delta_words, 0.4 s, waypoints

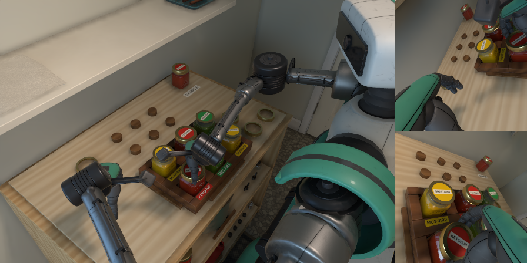R 14 689 561, 0 100 -1, -15 1 99, 67, tips 15 7 125, 23 89 125, 6 89 125, -10 43 56, -22 41 51. L -173 623 418, 0 100 0, 15 0 -99, 90, tips 15 6 124, 24 -99 126, 6 -99 126, -10 -40 66, -22 -39 59. Base. Camera 812, 3 69 72, 100 -4 0

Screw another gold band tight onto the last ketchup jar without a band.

R down 2 cw 9 close 15t503527497i498485499m501488499r500500500l501499501 L away 1 close 1t500500500i500500500m500500500r500500500l501500499 B500500500
